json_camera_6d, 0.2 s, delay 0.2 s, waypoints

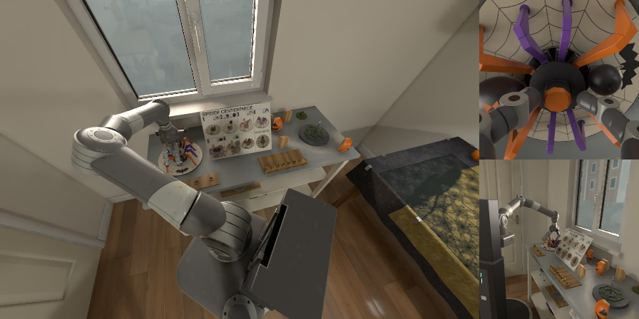R -381 -64 972, 0 60 80, 10 79 -60, 39, tips 0 -33 176, 30 125 157, 0 30 178, -30 125 157. Base. Head -63 53. Camera 829, 0 -60 -80
{"arm": {"position": [-0.381, -0.064, 0.972], "rotation": [0.994, -0.084, 0.062, 0.105, 0.793, -0.600], "gripper": 0.039, "thumb": [0.000, -0.033, 0.176], "index": [0.030, 0.125, 0.157], "middle": [0.000, 0.030, 0.178], "ring": [-0.030, 0.125, 0.157]}, "base": [0.000, 0.000, 0.000], "head": [-1.102, 0.924]}

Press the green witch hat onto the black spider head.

{"arm": {"position": [-0.381, -0.064, 0.923], "rotation": [0.946, -0.261, 0.191, 0.324, 0.755, -0.570], "gripper": 0.039, "thumb": [0.000, -0.033, 0.176], "index": [0.030, 0.125, 0.157], "middle": [0.000, 0.030, 0.178], "ring": [-0.030, 0.125, 0.157]}, "base": [0.001, 0.000, 0.001], "head": [-1.101, 0.924]}
